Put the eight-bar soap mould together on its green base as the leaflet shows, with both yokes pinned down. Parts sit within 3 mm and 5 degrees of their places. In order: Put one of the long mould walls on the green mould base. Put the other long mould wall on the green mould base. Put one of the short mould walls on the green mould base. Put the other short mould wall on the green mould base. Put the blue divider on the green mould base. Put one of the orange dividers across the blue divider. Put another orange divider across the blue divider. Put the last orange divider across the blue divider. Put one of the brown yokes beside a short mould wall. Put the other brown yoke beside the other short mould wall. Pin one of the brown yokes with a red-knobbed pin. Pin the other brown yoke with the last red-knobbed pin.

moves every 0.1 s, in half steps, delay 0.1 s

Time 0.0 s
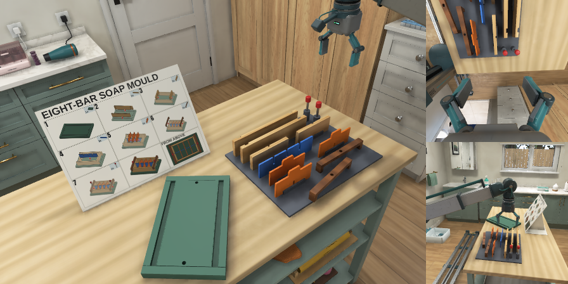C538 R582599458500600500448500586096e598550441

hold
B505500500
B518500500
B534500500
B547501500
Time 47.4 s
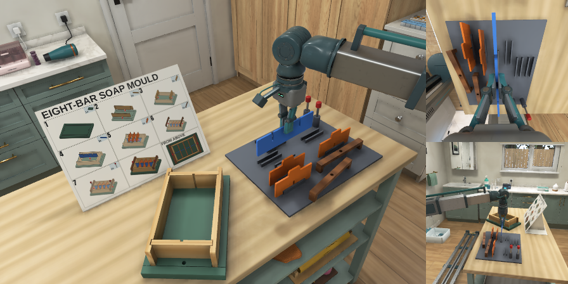C538 R537621417500600500443500582004e558568402

R389470425500458500500
R382486420500454500500
R379494419500454500500
R380498419500454500500
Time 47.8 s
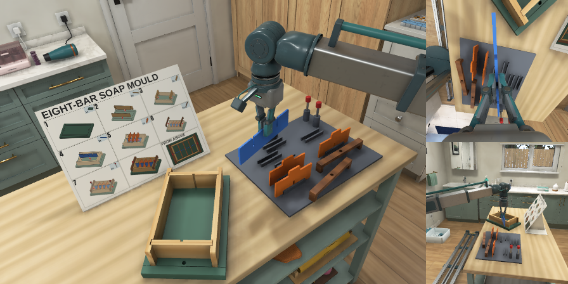C538 R519617404500600500424500565003e540564392

R380500419498454501500
R381500418499454503500
R381500418499454503500
R381502418500454500500
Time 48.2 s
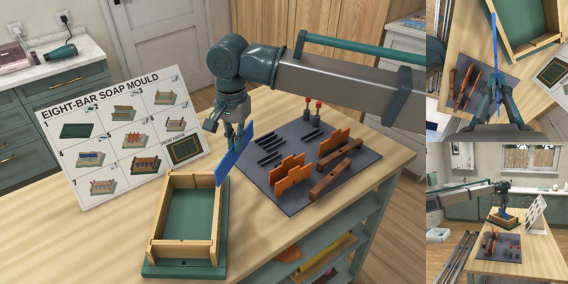C538 R499617390500600500410500543003e521564381

R381508418500454500500
R383516422500454500500
R396528429498460501500
R413538441498466501500
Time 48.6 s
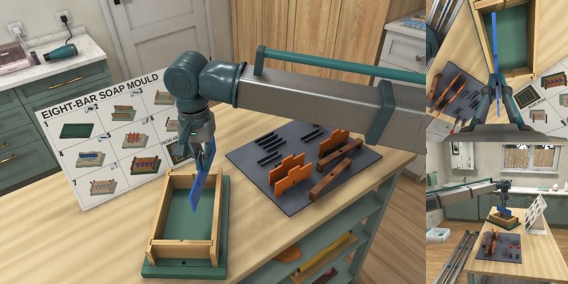C538 R479620377501600500402501518003e503566370

R440546460498478501500
R467546478501488502500
R487532493
R498518496501498502500
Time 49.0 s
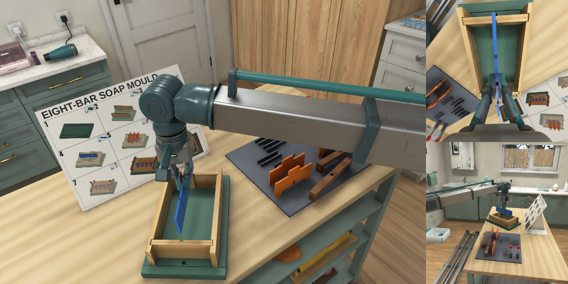C538 R472627372500600500400500508003e495572365

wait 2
R500500500
hold
R500506500
R500516500
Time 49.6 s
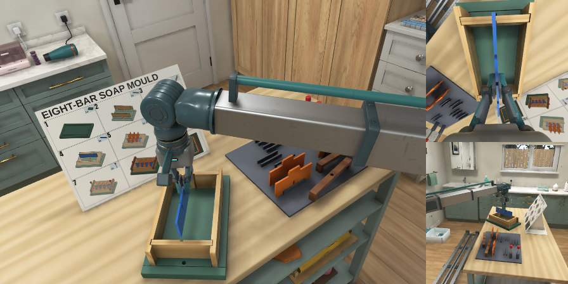C538 R472628372500600500400500508003e496573365

R500524500
R500528500
R500530500
R500536500
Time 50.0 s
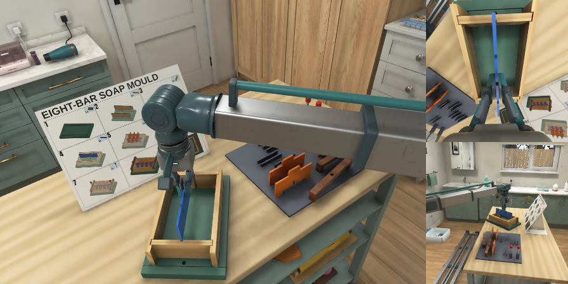C538 R472632372500600500400500508003e496577365

R500542500
R500548500
R500546500
R500542500
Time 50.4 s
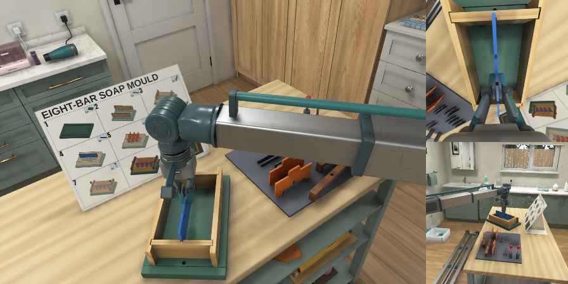C538 R472639372500600500400500508003e496584365

R500534500
R500528500
R500520500
hold
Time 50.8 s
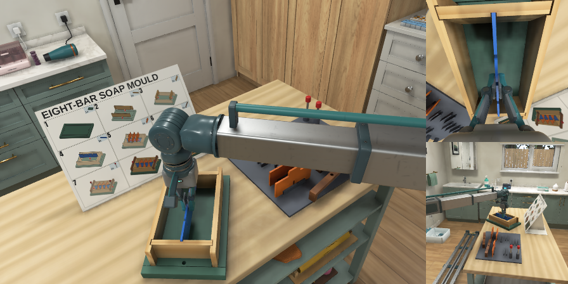C538 R472645372500600500400500508003e496588365

hold
hold
R500502500500500500510
R500502500500500500509
hold
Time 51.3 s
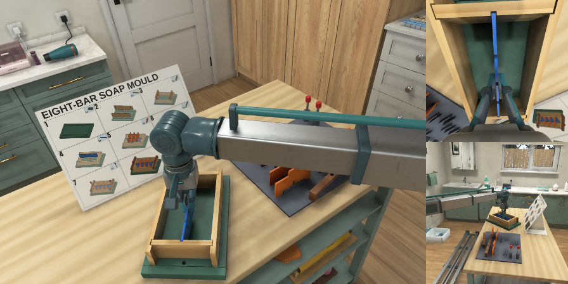C538 R472645372500600500400500508004e496589365

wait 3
R500500500
hold
hold
R500474500
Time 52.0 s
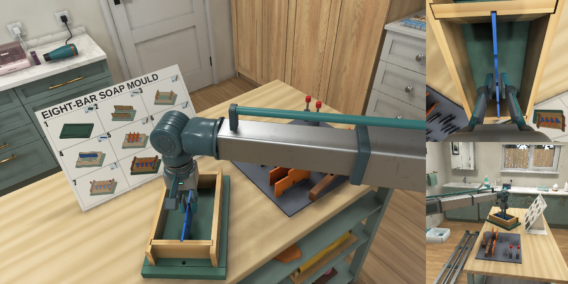C538 R472645372500600500400500508015e496589365

R504446503
R521414512500504500500
R546402524500510500504
R576412540500518500500
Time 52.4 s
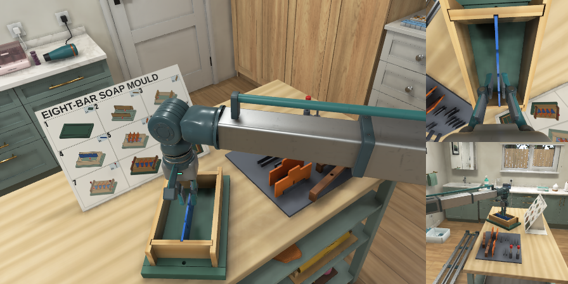C538 R474634374499600500400499510015e499579366

R600432553500526500500
R616458563500530500500
R622476567500532500500
R625488567500532500500
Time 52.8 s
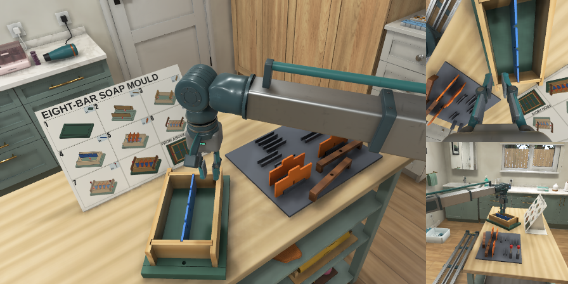C538 R492625383499600500403499525019e516571374

R626494569499532498500
R628498568499530498500
R628500568501532497500
R628502568502532499500
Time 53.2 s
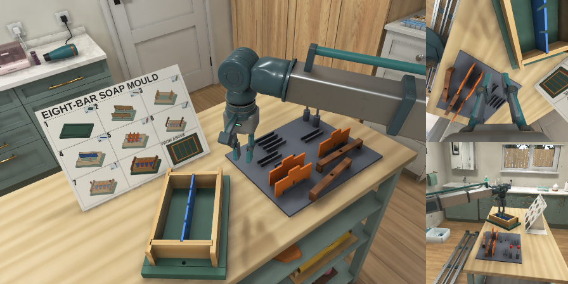C538 R513624395499600500409500542019e536570384

R628500568502532499500
R626500569500532500500
R626500569499532498500
R626500569499532498500
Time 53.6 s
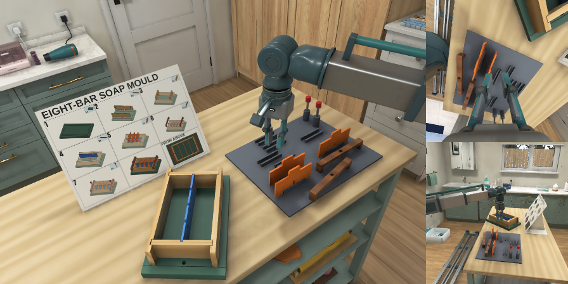C538 R534624406499600500419500558019e556570393

R628500568501532497500
R628502568502532499500
R628502568502532499500
R626506569500532500500
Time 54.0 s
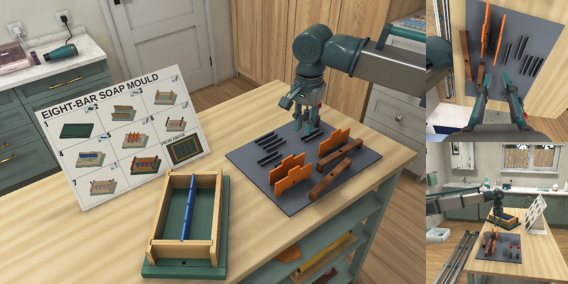C538 R555624418500600500431500572019e575571402

R625510567500530500500
R613520562500528500500
R597530552501524497500
R565540537501516497500
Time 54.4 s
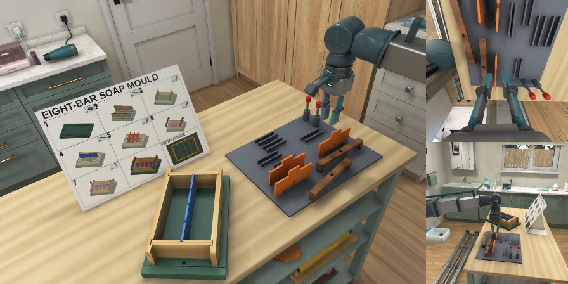C538 R575627428499600500444500583019e592573411

R537544520
R514532506500504500500
hold
hold
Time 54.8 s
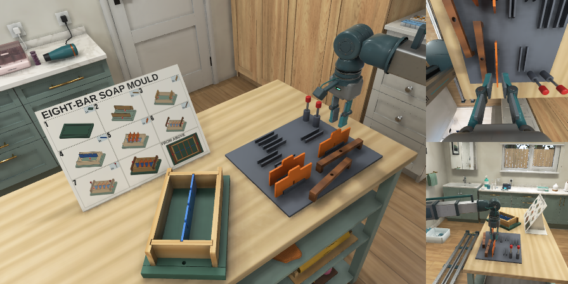C538 R579633431500600500447500585019e596578413

R500502500
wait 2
R500516500
R498534501
R498546501
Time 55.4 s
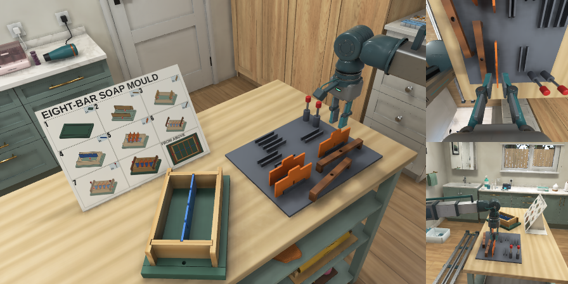C538 R579634431500600500447500585019e596580413

R498546501
R500536500
R501526497
hold
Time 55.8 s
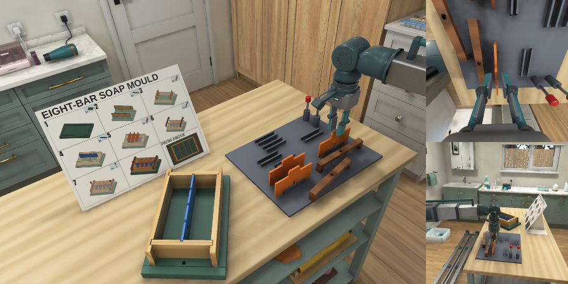C538 R579641431500600500447500585019e596586413

R500506500
hold
R500500500500500500481
R500500500
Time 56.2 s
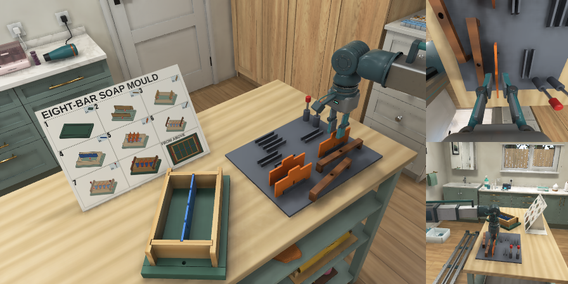C538 R579642431500600500447500585019e596586412

hold
hold
hold
hold
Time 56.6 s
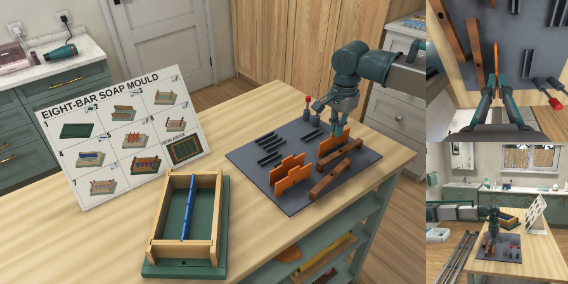C538 R579642431500600500447500585004e596586412

hold
hold
R500476500
R500446500
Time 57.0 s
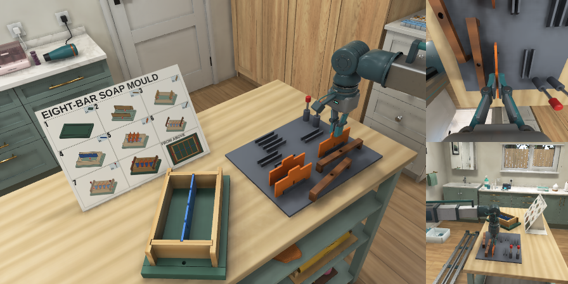C538 R579642431500600500447500585003e596586412

R500408500
R497384499
R488374495
R472378489499504498500
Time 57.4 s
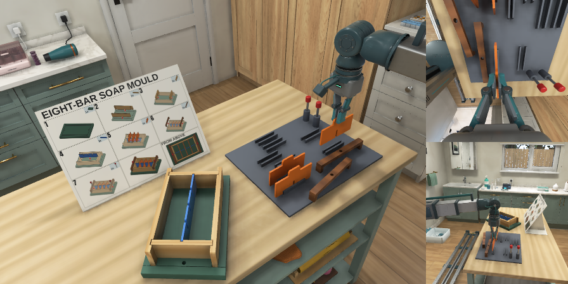C538 R579625431500600500447500585003e596571412

R440406474499510498500
R407438461500516500500
R383468449500520500500
R372484445500522500500
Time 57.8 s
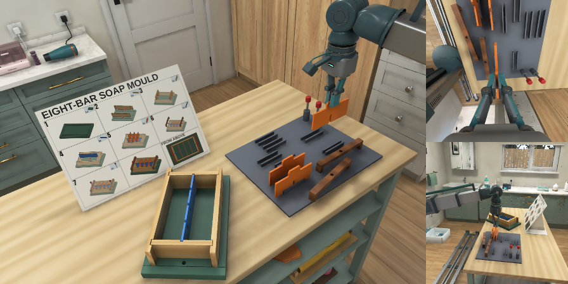C538 R566612425500600500454500589003e584560408

R371492443500522500500
R370496444498522501500
R371498443499522503500
R370500444499522503500
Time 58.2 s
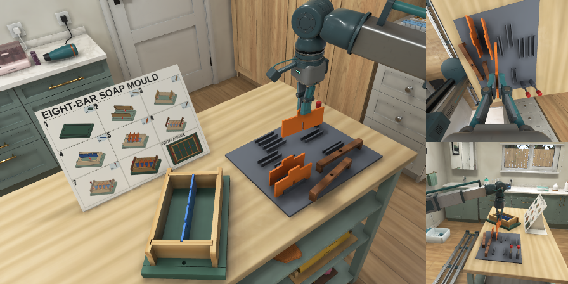C538 R545611416500600500466500594003e564559401

R371500443500522500500
R370500444500522500500
R370500444500522500500
R370500444501522502500
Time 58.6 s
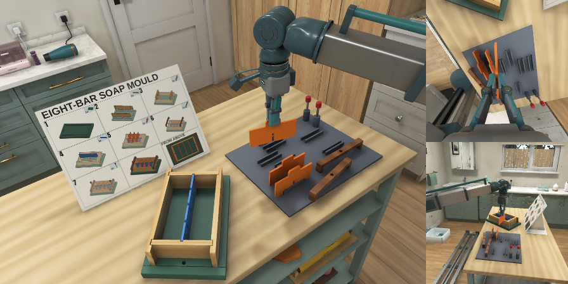C538 R523611406501600500478500598003e544559394

R371500443499522503500
R371502443499522503500
R371502443498522501500
R370504441500520500500
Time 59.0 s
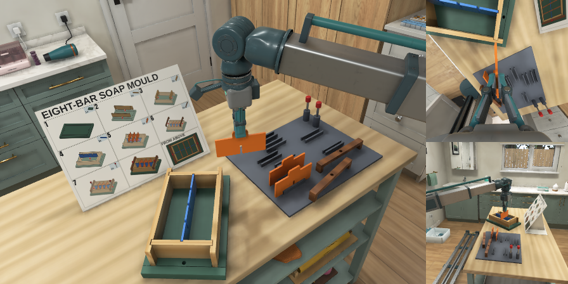C538 R501611397500600500491500600003e524559387

R371508443500520500500
R374516444500520500500
R387528451500520500500
R404540460501516502500
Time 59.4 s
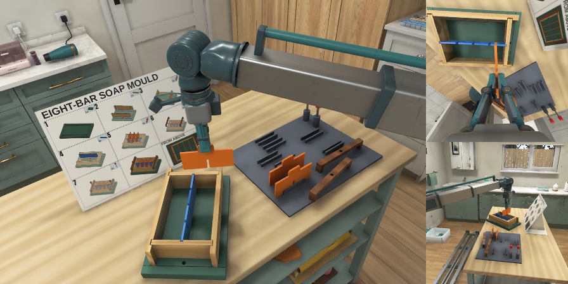C538 R481614388501600500503500600003e503560379

R437548473499510503500
R466546486499506503500
R488532493
hold
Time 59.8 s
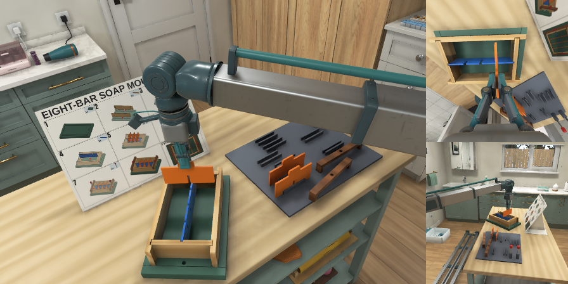C538 R472621384500600500507500600003e496567376

hold
hold
hold
R501512502502500499500
R501522502
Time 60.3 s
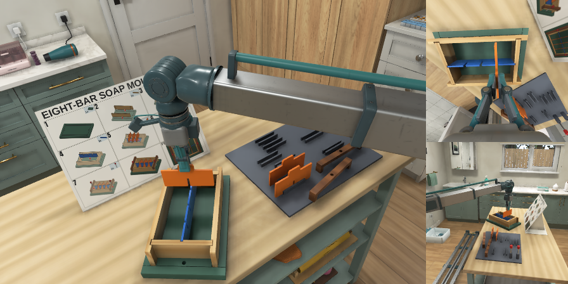C538 R472622384499600500508500600003e496568376

R500528500
R500528500
R500532500
R500538500
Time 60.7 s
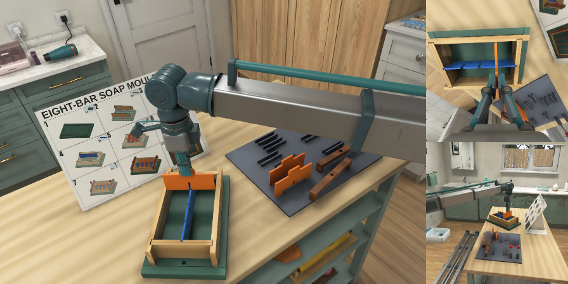C538 R472627384500600501508499600003e496572376

R500540500
R500536500
R500532500
R500532500
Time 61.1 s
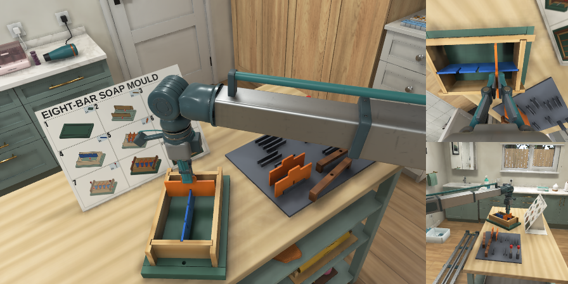C538 R472633384500600501508499600003e496578376

R500532500
R500530500
R500524500
R500516500
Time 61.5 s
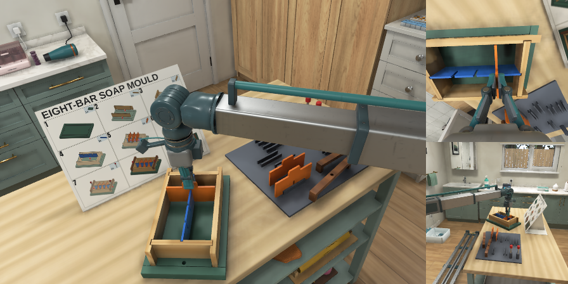C538 R472638384500600501508499600003e496582376

R500510500
hold
hold
R500502500500500500510
R500502500500500500509
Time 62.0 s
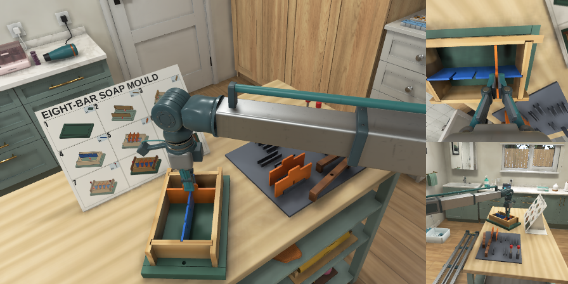C538 R472639384500600501508499600003e496583376

hold
hold
hold
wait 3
R500478500
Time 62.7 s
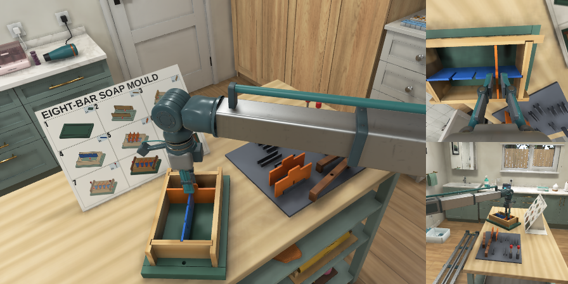C538 R472639384500600501508499600015e496583376

R505454502500498500500
R531432509500492500500
R562428521500484500504
R593442530500476500500
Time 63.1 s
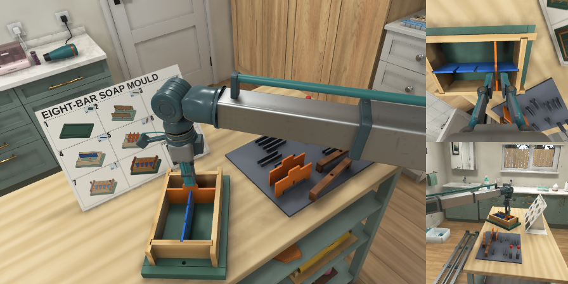C538 R476630386500600501504499600015e500575377

R609458535500470500500
R620476539500468500500
R622486540499466498500
R624492539499466498500
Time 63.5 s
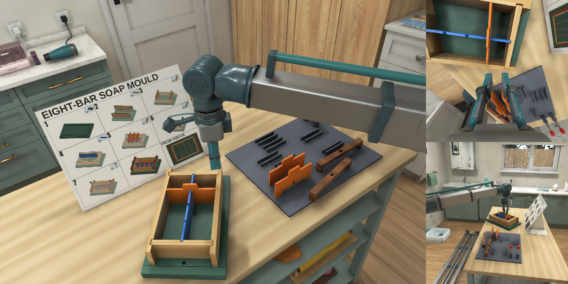C538 R495625392499600501486499599019e518571382

R624496539499466498500
R624500539500466500500
R625504541500466500500
R625508541500466500500
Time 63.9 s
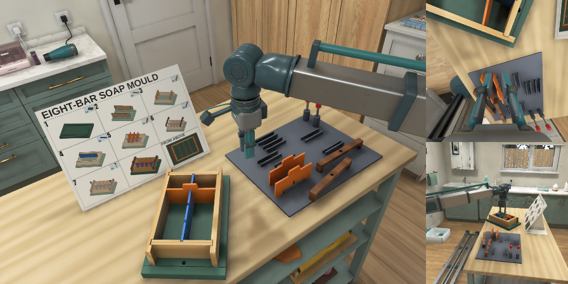C538 R516624398499600500467500594019e538570387

R622514538501468497500
R609522535501470497500
R593532530501476497500
R562538521500484500500
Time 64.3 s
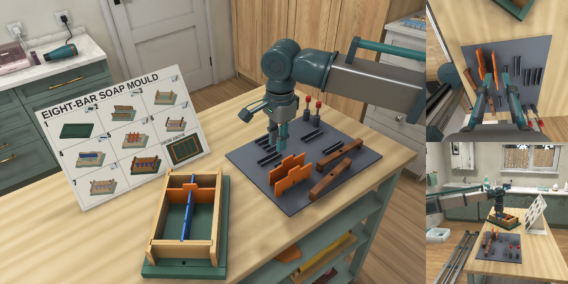C538 R535628404500600500451500587019e556573391

R535540512500492500500
R511530504500496500500
hold
hold
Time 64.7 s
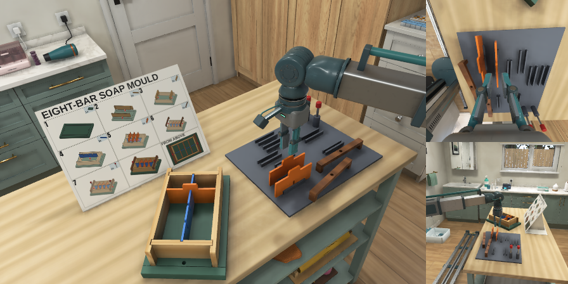C538 R539633406500600500447500585019e560578392

hold
hold
R500516500
R500532500
R500546500
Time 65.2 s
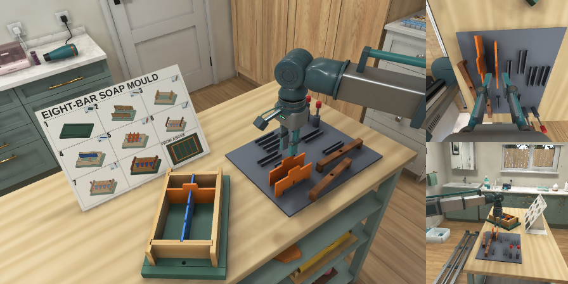C538 R539635406500600500447500585019e560580392

R500546500
R500536500
R500524500
R500512500
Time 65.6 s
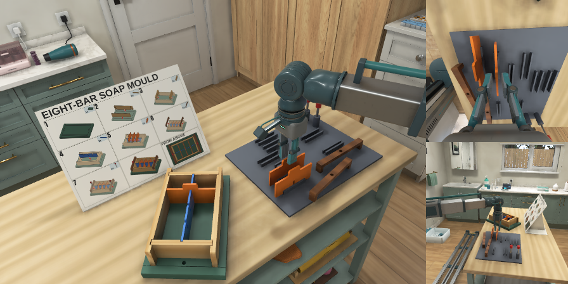C538 R539642406500600500447500585019e560586392

hold
hold
R500502500500500500481
hold
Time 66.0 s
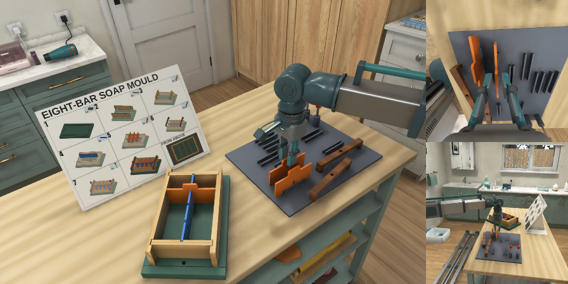C538 R539642406500600500447500585018e560586392

hold
hold
hold
hold
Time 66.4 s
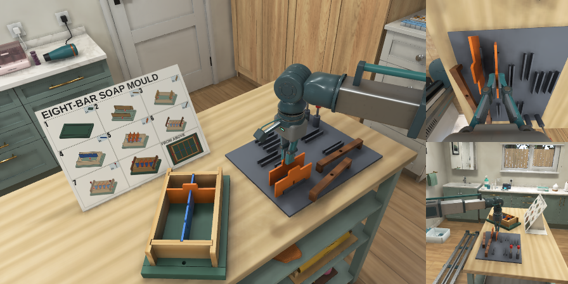C538 R539642406500600500447500585003e560586392

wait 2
R500476500
R500448500
R500412500
R500388500
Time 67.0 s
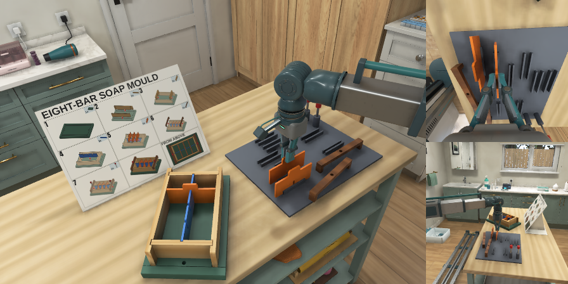C538 R539638406500600500447500585003e560580392

R494378496500502500500
R482380491500504500500
R449406474499514498500
R417436459499522498500
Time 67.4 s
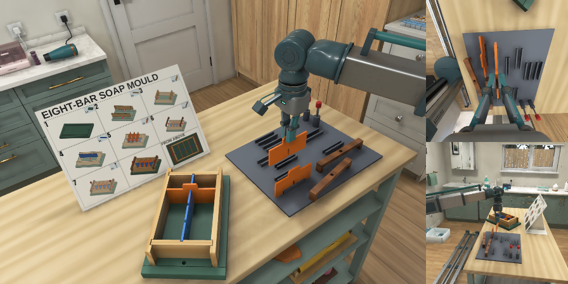C538 R537618405500600500449500586003e557564391

R393464446500528500500
R384482442500530500500
R381490441500532500500
R380496439498532501500
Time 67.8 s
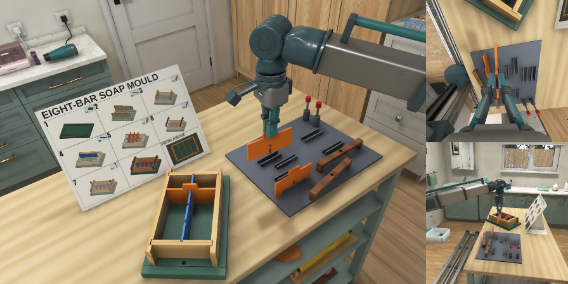C538 R520612397501600500463500593003e539559384

R379500440498532501500
R380500439501532502500
R380502439501532502500
R380504439500532500500
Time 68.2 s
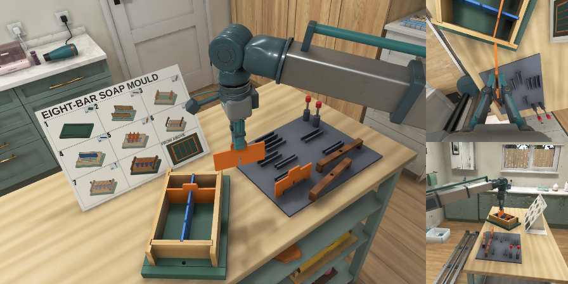C538 R500611386501600500481500598003e520559376

R381510441498532501500
R384516442498530501500
R396528447500528500500
R414540458501522502500
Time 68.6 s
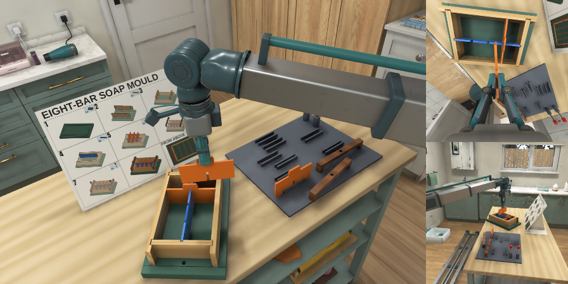C538 R481613376501600500499500600003e502561368

R444546472501516502500
R471544487
R490530494
hold
